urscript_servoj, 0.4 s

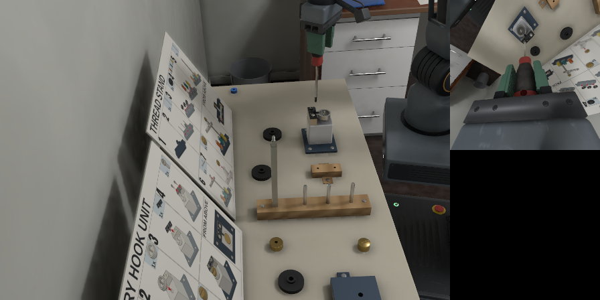R joints -36 1 86 1 92 58, 365 228 274, 1 3 -100, 36 93 4, 32. Torso joints 380. Base. Camera 289 1244 807, 24 -74 -63, -97 -24 -8
servoj([-0.6321, 0.0145, 1.5005, 0.0194, 1.5972, 1.0042])
rq_move(169)
set_torso([0.380])
set_base([0.000, 0.000, 0.0000])

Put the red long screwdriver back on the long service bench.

servoj([-0.4654, -0.0625, 1.6012, -0.0339, 1.6858, 0.6277])
rq_move(196)
set_base([0.000, 0.000, 0.0003])
